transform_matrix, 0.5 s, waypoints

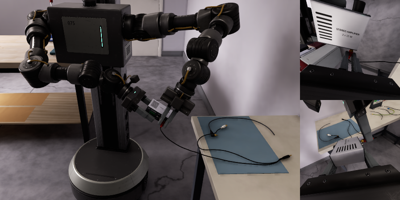R 422 373 108, 15 85 -51, 99 -13 7, 70. L 494 417 119, 26 -46 -85, 15 89 -44, 10. Camera 1184 486 600, -86 -15 -49, -17 99 1
right matrix: 0.010 0.989 0.149 0.422 0.518 -0.132 0.845 0.373 0.855 0.069 -0.513 0.108; gripper: 0.070
left matrix: -0.953 0.151 0.261 0.494 0.014 0.887 -0.462 0.417 -0.301 -0.437 -0.847 0.119; gripper: 0.010

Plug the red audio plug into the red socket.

right matrix: 0.021 0.985 0.171 0.431 0.515 -0.157 0.842 0.371 0.857 0.070 -0.511 0.108; gripper: 0.060
left matrix: -0.962 0.122 0.243 0.470 -0.002 0.891 -0.454 0.422 -0.272 -0.437 -0.857 0.113; gripper: 0.000
